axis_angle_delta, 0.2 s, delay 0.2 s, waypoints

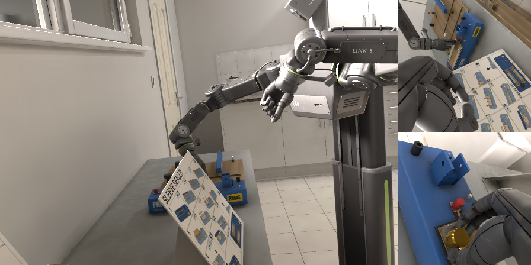R 457 -265 85, 1 -1 -100, -12 99 -1, 22, tips 11 22 104, 20 56 105, 5 56 105, -8 34 52, -18 32 47. L 471 268 368, 57 -2 -82, 34 92 21, 0, tips 15 -31 91, 16 -48 92, 6 -37 62, -8 -34 56, -18 -33 50. Base. Camera 1009 1031 535, -40 -90 -18, -90 42 -13

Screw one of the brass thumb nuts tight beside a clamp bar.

right position: 0.0 0.1 0.0; rotation: 0.03 0.11 -0.99 6.0; gripper: 0.4; thumb: 0.1 1.0 -0.2; index: -0.1 -0.5 -0.1; middle: 0.0 -0.5 -0.1; ring: 0.0 0.0 0.1; little: 0.0 0.0 0.2
left position: 0.1 0.1 0.0; rotation: -0.02 -0.05 1.00 0.5; thumb: 0.0 0.0 0.0; index: 0.0 0.0 0.0; middle: 0.0 0.1 0.0; ring: 0.0 0.0 0.0; little: 0.0 0.0 0.0
base: 0.0 0.0 0.0
